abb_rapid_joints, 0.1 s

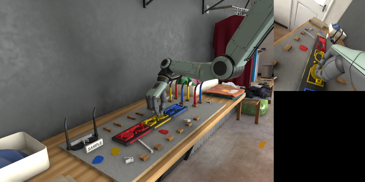R joints -7 25 67 37 -100 -88, 552 175 50, -12 -2 -99, -19 98 1, 0, tips 20 48 147, 22 64 149, 8 51 86, -13 49 75. Torso joints 758. Base. Camera -265 715 436, 86 -44 -26, -47 -88 -5
MoveAbsJ [-6.6,24.8,67.0,37.3,-99.7,-87.9], vmax, fine, tool0;
g_MoveTo 0.0;
Set_thumb [19.9,47.8,147.3];
Set_index [22.4,64.1,149.0];
Set_middle [7.9,51.4,85.8];
Set_ring [-13.5,48.6,75.4];
Set_torso [757.6];
Set_base [0.0,0.0,0.0];

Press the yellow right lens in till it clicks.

MoveAbsJ [-6.8,25.1,64.8,37.3,-98.7,-88.6], vmax, fine, tool0;
Set_thumb [19.9,50.3,146.8];
Set_index [22.6,62.5,148.0];
Set_middle [7.9,51.8,83.1];
Set_ring [-13.5,48.5,73.5];
Set_torso [756.6];
Set_base [0.2,0.0,0.0];
